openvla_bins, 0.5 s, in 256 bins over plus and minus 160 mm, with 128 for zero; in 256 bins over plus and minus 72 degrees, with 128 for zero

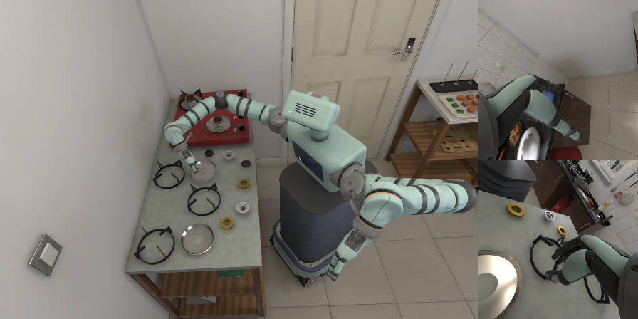R -217 46 1337, 10 67 73, 56 57 -60, 22, tips 12 22 104, 20 56 105, 5 56 105. L 267 263 725, 10 68 73, 69 -57 44, 81, tips 13 10 103, 18 -89 104, 3 -90 105. Base. Camera 1118, -9 -67 -73

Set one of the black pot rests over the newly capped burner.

130 200 76 127 118 117 69 128 128 128 128 128 128 128 128 128 128 128 128 128 128 128 255 128 128 128 128 128 128 128 128 128 128 128 128
